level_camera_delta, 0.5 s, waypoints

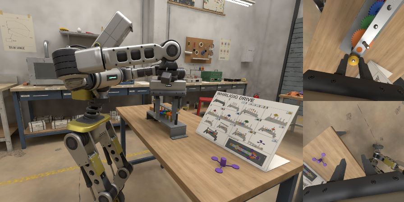R 52 161 496, 0 100 0, -100 0 -8, 43. L 156 240 891, 0 100 0, 71 0 70, 29. Base. Camera 407, 1 22 98, 100 -2 0

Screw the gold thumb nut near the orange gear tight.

R500500500 L500499499500386500511 B500500500
